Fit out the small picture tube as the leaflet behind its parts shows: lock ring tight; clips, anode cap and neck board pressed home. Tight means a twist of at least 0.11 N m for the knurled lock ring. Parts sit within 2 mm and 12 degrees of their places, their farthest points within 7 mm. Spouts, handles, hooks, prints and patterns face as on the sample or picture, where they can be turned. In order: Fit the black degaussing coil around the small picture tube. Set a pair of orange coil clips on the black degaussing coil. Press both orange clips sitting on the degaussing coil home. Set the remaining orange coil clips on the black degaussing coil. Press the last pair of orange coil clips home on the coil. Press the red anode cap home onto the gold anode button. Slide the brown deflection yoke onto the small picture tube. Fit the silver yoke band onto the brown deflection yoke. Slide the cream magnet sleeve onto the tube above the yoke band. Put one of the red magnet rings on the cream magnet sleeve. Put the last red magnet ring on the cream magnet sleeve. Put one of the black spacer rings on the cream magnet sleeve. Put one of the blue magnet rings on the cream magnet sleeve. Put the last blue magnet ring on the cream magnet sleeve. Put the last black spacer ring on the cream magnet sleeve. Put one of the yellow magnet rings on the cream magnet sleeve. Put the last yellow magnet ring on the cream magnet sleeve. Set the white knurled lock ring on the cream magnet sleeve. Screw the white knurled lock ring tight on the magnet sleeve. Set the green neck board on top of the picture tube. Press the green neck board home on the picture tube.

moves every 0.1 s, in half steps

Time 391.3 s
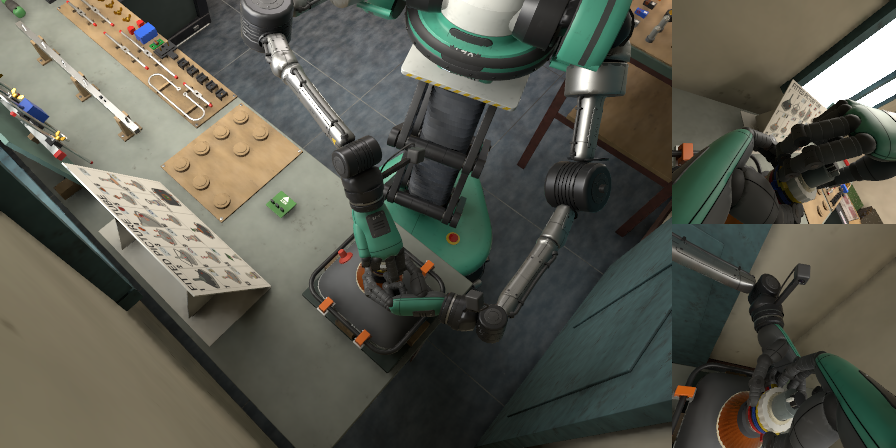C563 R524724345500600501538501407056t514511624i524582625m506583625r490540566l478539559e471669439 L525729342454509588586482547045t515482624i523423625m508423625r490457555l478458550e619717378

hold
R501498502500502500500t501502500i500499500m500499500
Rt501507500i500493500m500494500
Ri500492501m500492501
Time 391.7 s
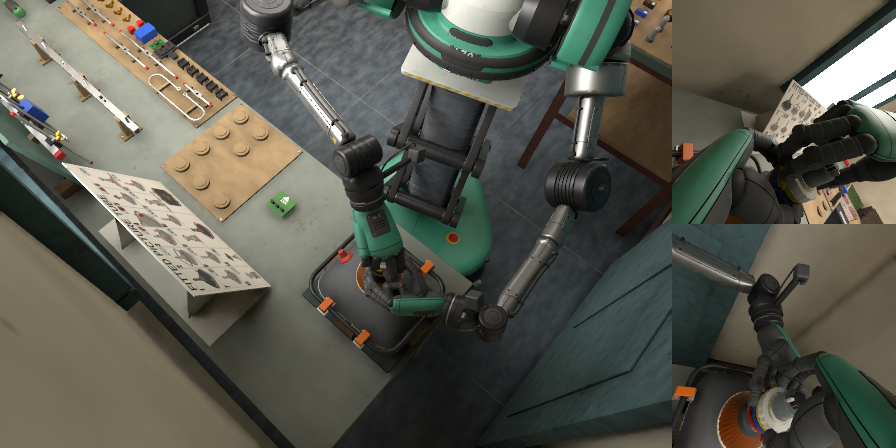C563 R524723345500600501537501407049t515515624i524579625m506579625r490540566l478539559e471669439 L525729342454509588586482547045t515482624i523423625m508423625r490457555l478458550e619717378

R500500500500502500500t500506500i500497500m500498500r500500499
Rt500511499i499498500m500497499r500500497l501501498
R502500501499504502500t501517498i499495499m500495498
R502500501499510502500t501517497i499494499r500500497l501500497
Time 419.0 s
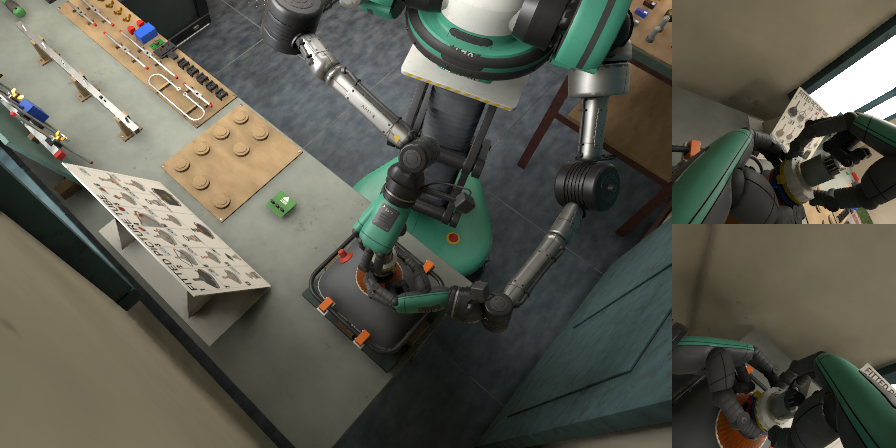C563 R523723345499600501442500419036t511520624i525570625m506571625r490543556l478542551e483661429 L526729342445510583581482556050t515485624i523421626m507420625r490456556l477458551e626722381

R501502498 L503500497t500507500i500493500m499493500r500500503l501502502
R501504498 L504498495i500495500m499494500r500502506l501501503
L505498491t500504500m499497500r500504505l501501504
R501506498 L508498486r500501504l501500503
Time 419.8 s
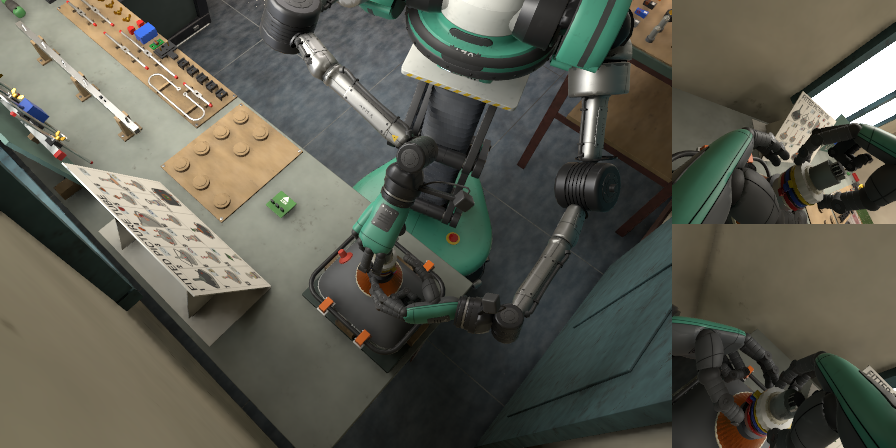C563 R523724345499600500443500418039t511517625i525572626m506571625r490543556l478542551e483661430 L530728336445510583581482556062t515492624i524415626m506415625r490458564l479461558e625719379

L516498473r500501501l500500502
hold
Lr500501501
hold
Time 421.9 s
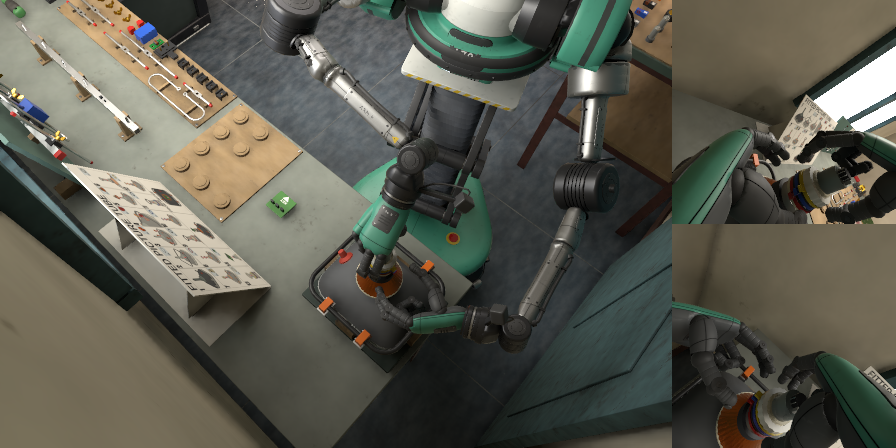C563 R523724344499600500443500418066t514505624i524586625m506585625r490540560l478540554e483661430 L532728333445510583581481556062t515492624i524415626m506415625r490459566l479461560e623717377

Rt501501500l500500503
Rt500502500r500500502l500500502
R499492502r500500502e499490504 L504496499
R497482503r500500502e498484506 L512488493498500499500
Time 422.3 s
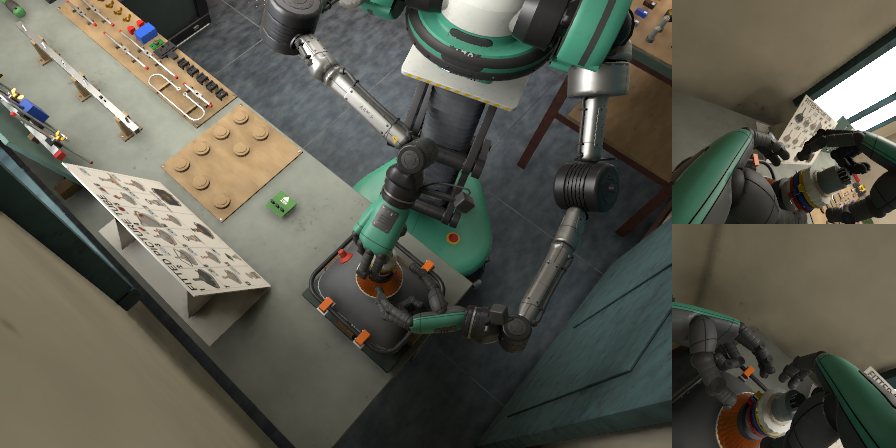C563 R523724344499600500443500418066t515506624i524588626m506587625r490540564l478540558e483661430 L532728333445510583581481556062t515492624i524415626m506415625r490459566l479461560e623717377

R484478512r500500502l501500501 L521470500492502498500
R465486527500502500500 L527448516485504496500
R449506546499504498500l501500501 L531428536477504491500
R442528558499506498500 L534412547474506490500
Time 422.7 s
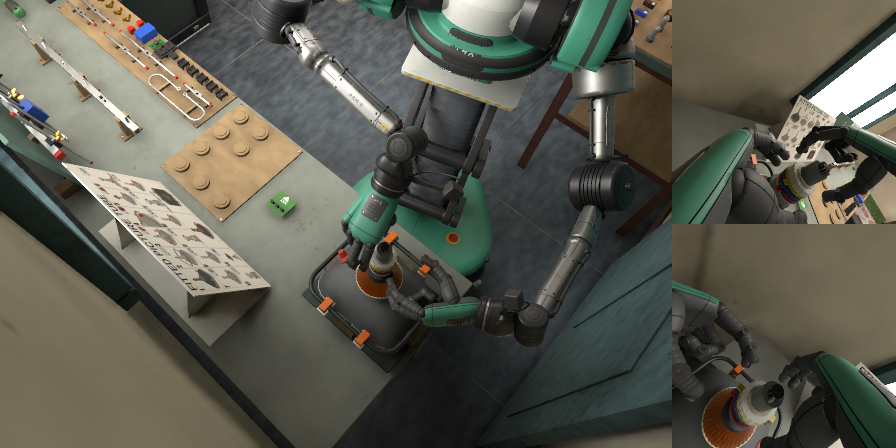C563 R517721349500600500442500418066t515506624i524588626m506587625r490540566l479539559e477659435 L537719335447519583581484556062t515492624i524415626m506415625r490459566l479461560e632715377

R441546566e445512555 L537406552472508488500e574470494
R443554567500504500500e448514556 L538404555472508488500e567460492
R444556565498506499500e452520557 L537408559472508490500e560458494
R446560565e456522558 L536410564470508489500
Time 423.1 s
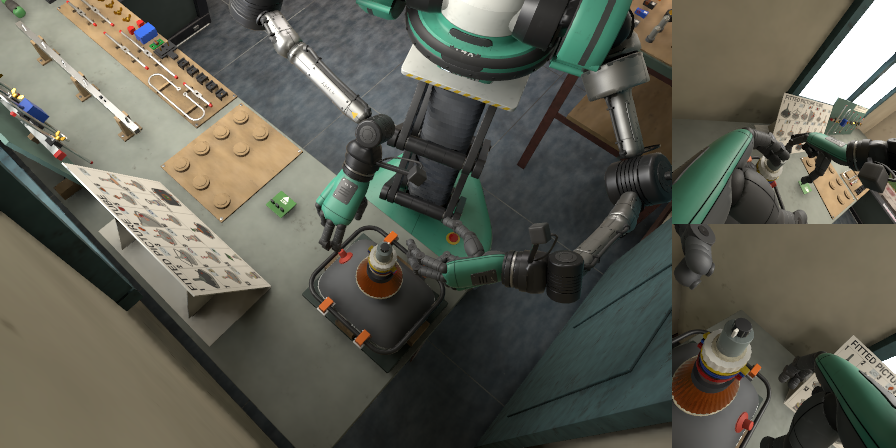C563 R505732363500600499439499421066t515506624i524588626m506587625r490540566l479539559e466662447 L545701346453540579583489555062t515492624i524415626m506415625r490459566l479461560e646708376

R446560565501504498500 L529422571472508490500
R448560566501504498500 L524436574474508490500
R448560566501506498500 L524464561476508491500
R446560564498506499500 L529494536472508490500
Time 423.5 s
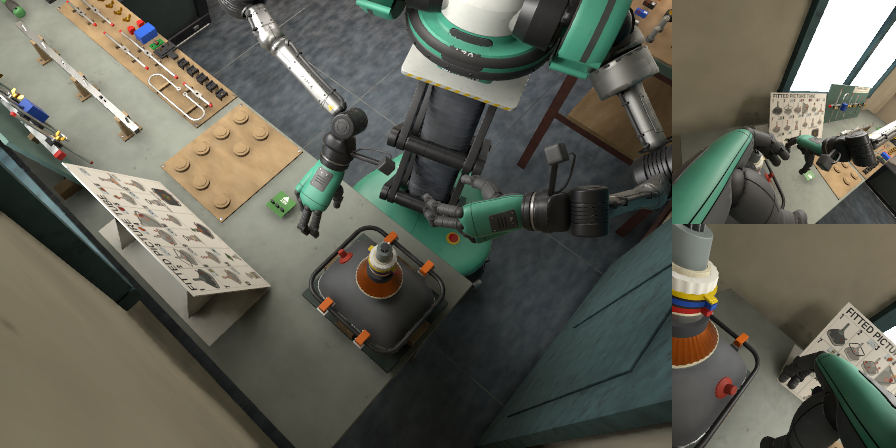C563 R494744376501600498437499422066t515506624i524588626m506587625r490540566l479539559e458668460 L551689360460558571585493553062t515492624i524415626m506415625r490459566l479461560e655701376

R446562564e474530569 L537526502472506490500
R446562564498504499500e481526567 L539550472474506490500
R447562562501504498500e484536570 L542566450476506489500
R445560561501504498500e485540579 L541572437476508489500
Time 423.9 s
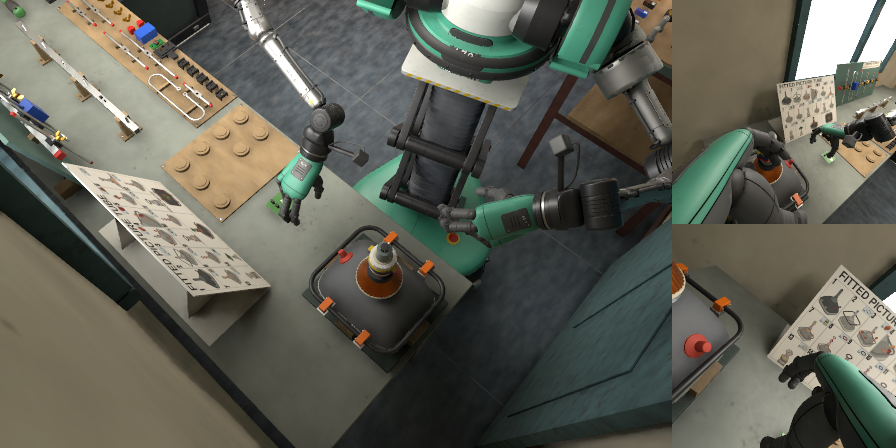C563 R483757389502600497434499425066t515506624i524588626m506587625r490540566l479539559e454675475 L559698356468574559586497550062t515492624i524415626m506415625r490459566l479461560e660700379

R443562559500504500500e491538574 L538574432477506491500
R444562557498504499500e498538572 L536572431477506491500
R448556551498504499500 L537568438479504492500
R454550545 L532560447481504493500
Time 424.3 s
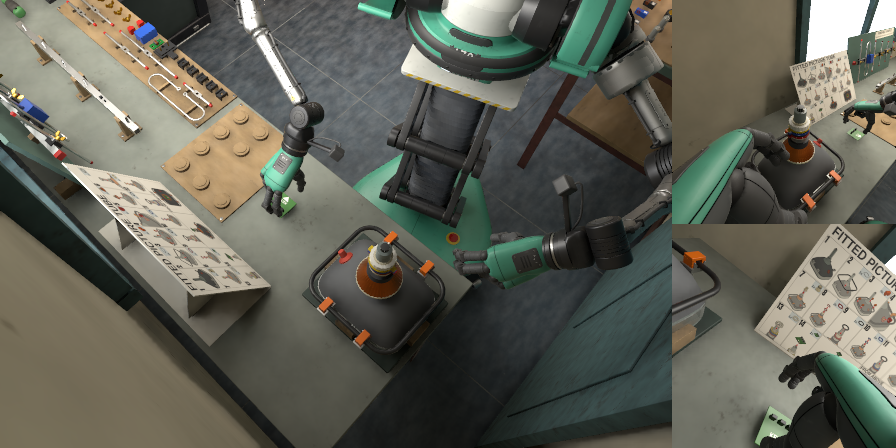C563 R472769401503600496432499426066t515506624i524588626m506587625r490540566l479539559e453682490 L567713342475584548588499547062t515492624i524415626m506415625r490459566l479461560e661702380

R466538532500502500500 L525546457485502496500
R477526522 L517532470490502497500
R485514515 L509518482494502498500
R494506507 L504508493
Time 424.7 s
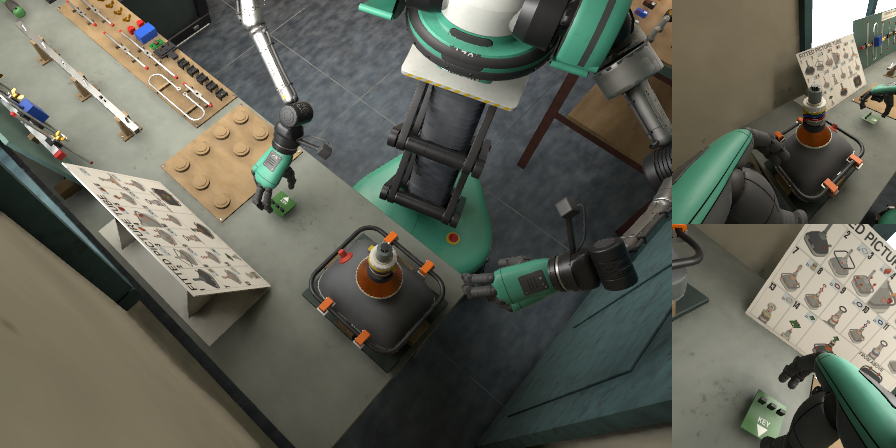C563 R467775406503600497432499427066t515506624i524588626m506587625r490540566l479539559e453684494 L571721334478588542589500545062t515492624i524415626m506415625r490459566l479461560e661703380

hold
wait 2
L500498500
hold
L499496502
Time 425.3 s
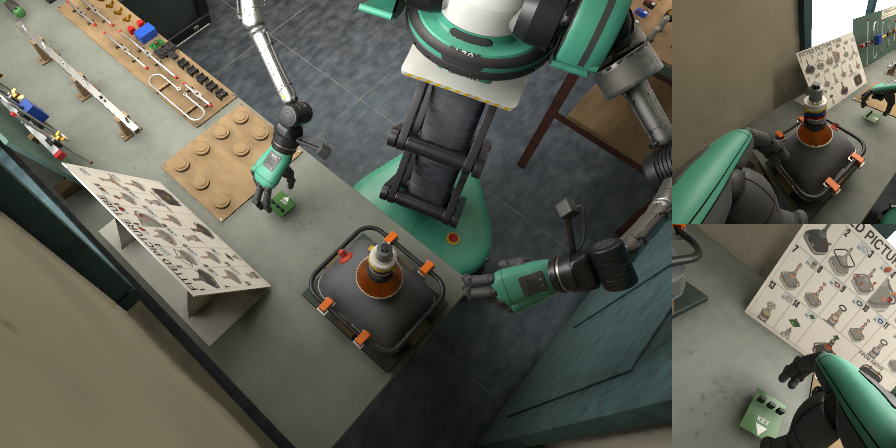C563 R466776407503600497432499427066t515506624i524588626m506587625r490540566l479539559e453684494 L571721334478588542589501545062t515492624i524415626m506415625r490459566l479461560e661703380

L499496502
hold
hold
hold
R501512502
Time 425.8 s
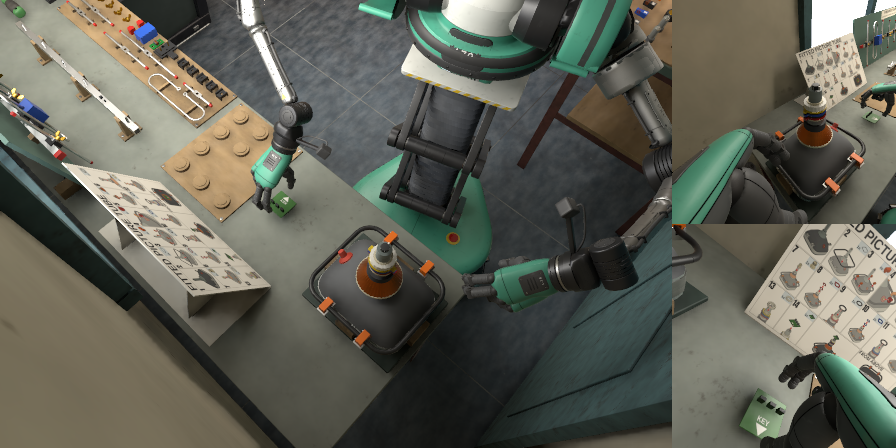C563 R466776407503600497432499427066t515506624i524588626m506587625r490540566l479539559e453684494 L571721334478588542589501545062t515492624i524415626m506415625r490459566l479461560e661703380

R501524502499502498500
R501534502
R500534500
R502532501
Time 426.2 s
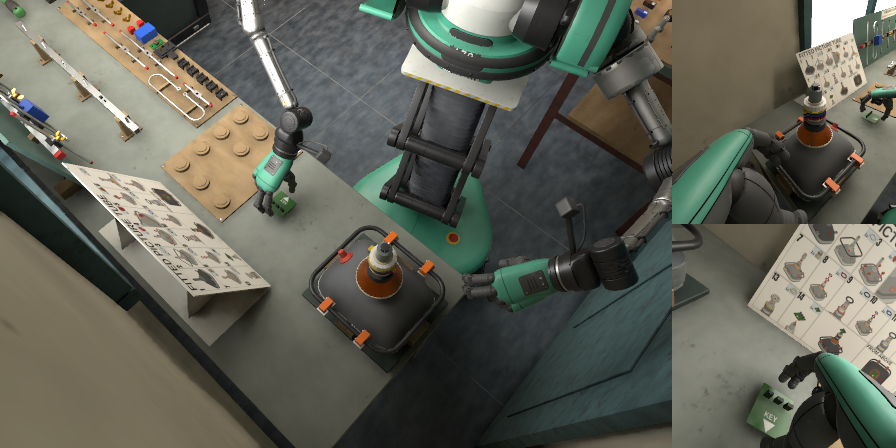C563 R467782407504600496431500427066t515506624i524588626m506587625r490540566l479539559e453685492 L571721334478588542589501545062t515492624i524415626m506415625r490459566l479461560e661703380

R502524501
R500514500
hold
hold
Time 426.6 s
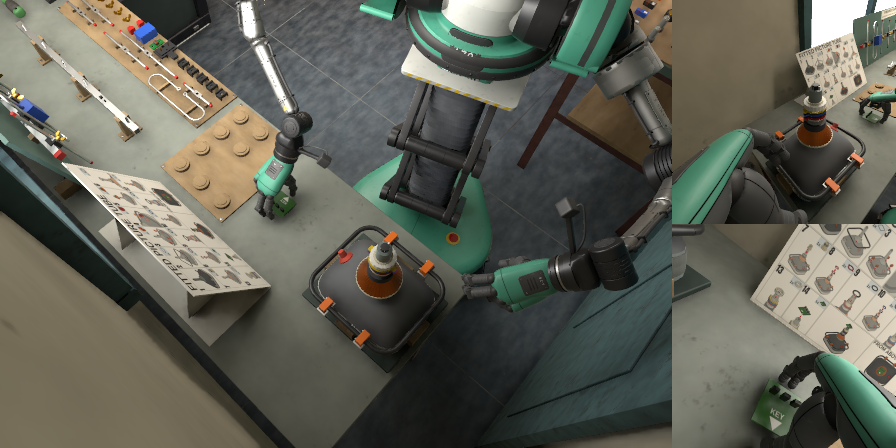C563 R467785407504600496431500427066t515506624i524588626m506587625r490540566l479539559e453687490 L571721334478588542589501545062t515492624i524415626m506415625r490459566l479461560e661703380

hold
Rt500506500i500496500m500495500
Rt500510500i500490500
Rt500505500m500495500
Rt500504500i500496500m500495500
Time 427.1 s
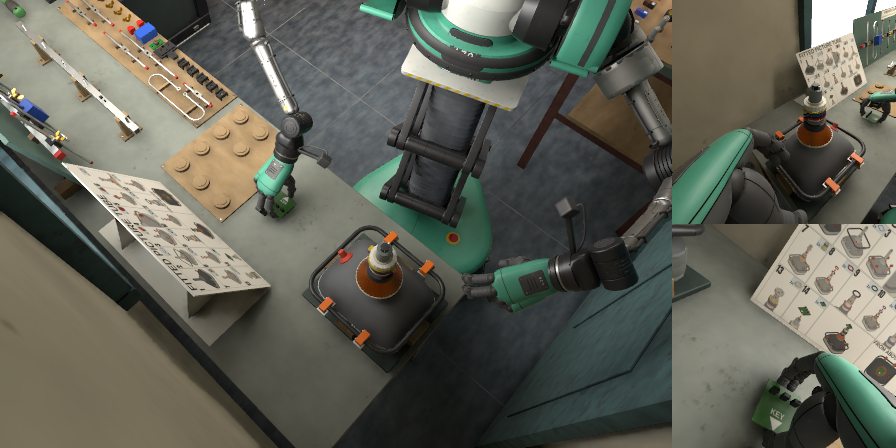C563 R467785407504600496431499427054t515512624i524580626m506582625r490540566l479539559e453687490 L571721334478588542589501545062t515492624i524415626m506415625r490459566l479461560e661703380

Rt500499500i499501500m500495500
Rt501502500i499498500m500499500
R502490501m500501500r500500499l500500499
R502476499t500503500r500500498
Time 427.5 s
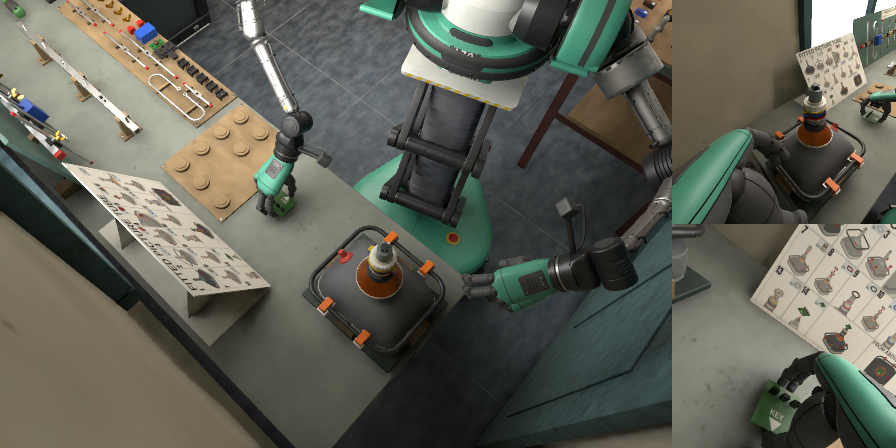C563 R467785407504600496431500427054t515511625i524580626m506581625r490540566l479539559e453687490 L571721334478588542589501545062t515492624i524415626m506415625r490459566l479461560e661703380

R510458488l500500498
R524442476m500499500
R536428461
R545418451
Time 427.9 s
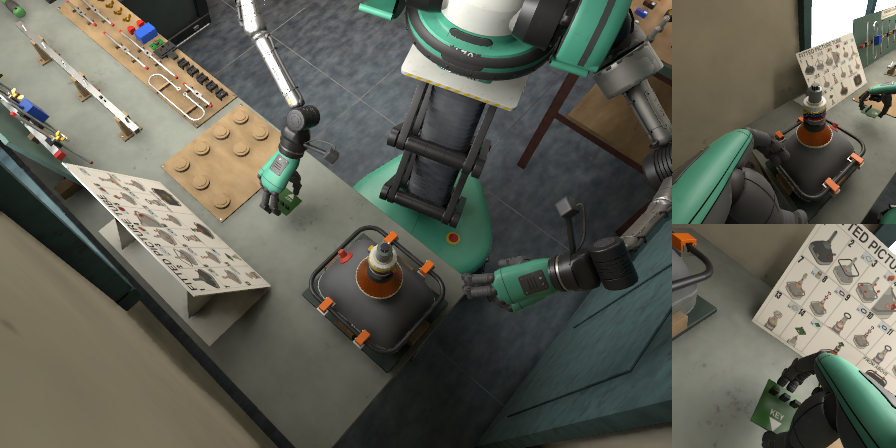C563 R472772401504600496431499428054t515512625i524580626m506581625r490540564l479539557e453684490 L571721334478588542589501545062t515492624i524415626m506415625r490459566l479461560e661703380

R549412445
R552412444
R553414445
R554416443e507472433
